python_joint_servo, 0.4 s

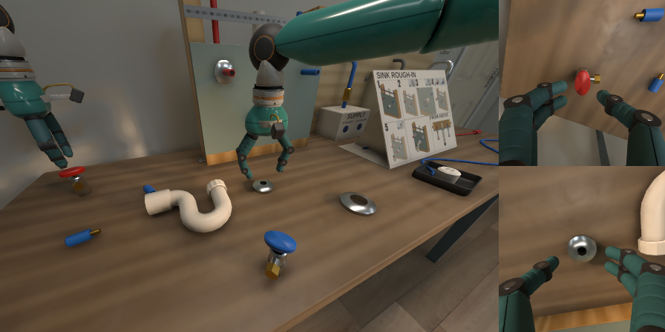R joints 79 42 -73 79 82 -82 -36, 523 -141 60, 1 -1 -100, 2 100 0, 62, tips 0 -40 146, 12 39 146, -12 39 147. L joints 93 47 -97 50 -72 75 -130, 609 297 104, 0 2 -100, -86 -51 -1, 39, tips 0 29 145, 12 -28 146, -12 -28 147. Torso joints 485. Base. Head -14 30. Camera 196 -22 266, 84 -21 -50, -24 -97 0
right.servo_j([1.380, 0.732, -1.271, 1.383, 1.429, -1.434, -0.623])
right.gripper.move(0.062)
right.move_thumb(0.000, -0.040, 0.146)
right.move_index(0.012, 0.039, 0.146)
right.move_middle(-0.012, 0.039, 0.147)
left.servo_j([1.619, 0.815, -1.691, 0.868, -1.251, 1.304, -2.273])
left.gripper.move(0.039)
left.move_thumb(0.000, 0.029, 0.145)
left.move_index(0.012, -0.028, 0.146)
left.move_middle(-0.012, -0.028, 0.147)
torso.move(0.485)
base.move(0.000, 0.000, 0.000)
head.move(-0.244, 0.523)

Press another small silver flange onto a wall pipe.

right.servo_j([1.360, 0.716, -1.278, 1.358, 1.411, -1.412, -0.635])
right.gripper.move(0.057)
right.move_thumb(0.000, -0.036, 0.146)
right.move_index(0.012, 0.036, 0.146)
right.move_middle(-0.012, 0.036, 0.147)
left.servo_j([1.620, 0.815, -1.692, 0.869, -1.252, 1.303, -2.271])
left.move_index(0.012, -0.027, 0.146)
